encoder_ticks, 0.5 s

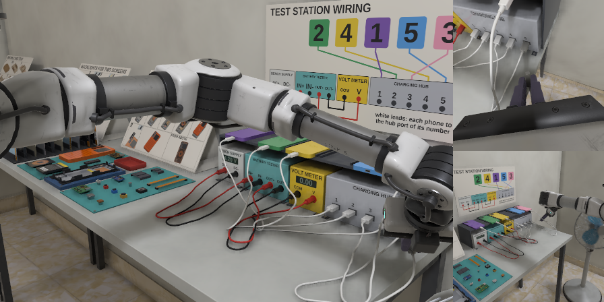R joints 13 90 104 85 -54 -94 -117, 710 -428 56, 64 17 -75, 26 -97 1, 11. Torso joints 639. Camera -11 -479 407, 84 47 -27, 49 -87 -1
2196,3074,3235,3019,1435,984,717,11,639

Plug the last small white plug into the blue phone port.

2098,3163,3173,3187,1394,979,790,0,639
